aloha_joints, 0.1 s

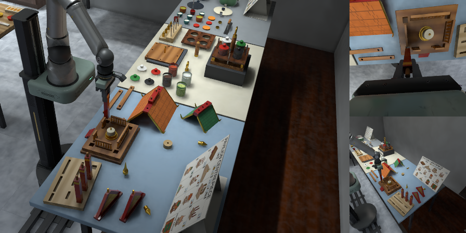R joints 54 7 31 128 -5 47 -21, 368 -151 1055, -1 0 -100, 3 -100 0, 19. Torso joints 577. Base. Camera 990 -1351 2149, -17 73 -66, 95 31 10
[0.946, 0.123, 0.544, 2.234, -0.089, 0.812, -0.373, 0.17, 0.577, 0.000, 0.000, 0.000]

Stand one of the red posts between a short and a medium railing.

[1.014, 0.157, 0.623, 2.250, -0.134, 0.772, -0.330, 0.00, 0.576, 0.000, 0.000, 0.000]
